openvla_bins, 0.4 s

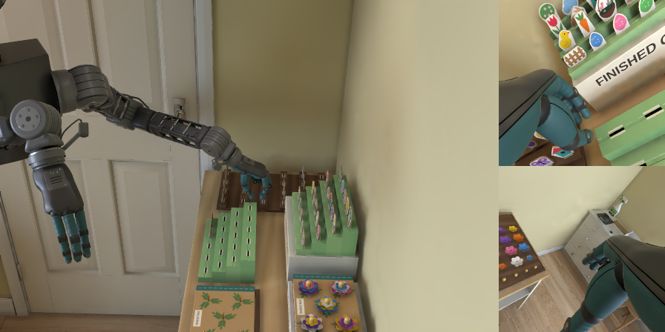R -326 129 1091, -1 85 53, 48 47 -74, 96, tips 15 -12 123, 21 106 124, 4 106 125, -13 107 122. L 23 91 1828, 10 84 53, -99 9 5, 15, tips 15 -32 124, 24 -62 125, 6 -62 126, -10 -40 66. Base. Camera 1151, 1 -85 -53

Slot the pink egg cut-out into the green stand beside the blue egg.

128 128 128 128 128 128 255 128 128 128 128 128 128 128 128 128 128 128 128 193 111 164 128 133 129 40 128 128 128 128 128 128 128 128 128 128 128 128 128 128 128
